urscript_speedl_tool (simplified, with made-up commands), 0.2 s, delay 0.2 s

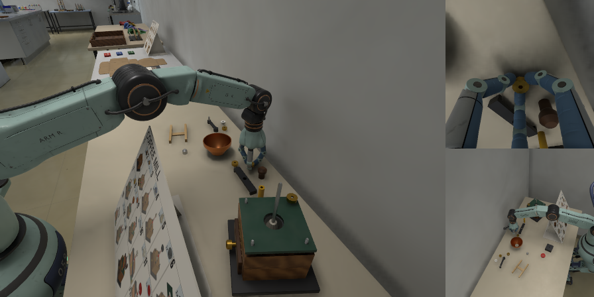R 99 527 657, 0 100 0, 72 0 -69, 19, tips 0 -15 146, 15 8 146, -17 10 146. Base. Camera 1303, 0 57 82, 100 1 0

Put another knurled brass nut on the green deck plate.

speedl(in_tool([-0.091, 0.026, -0.157, 0.00, 0.00, -0.85]), a=5)
rq_move(248)
set_thumb([0.000, 0.000, 0.000])
set_index([0.000, 0.000, 0.000])
set_middle([0.000, 0.000, 0.000])
set_base([0.000, 0.000, 0.00])
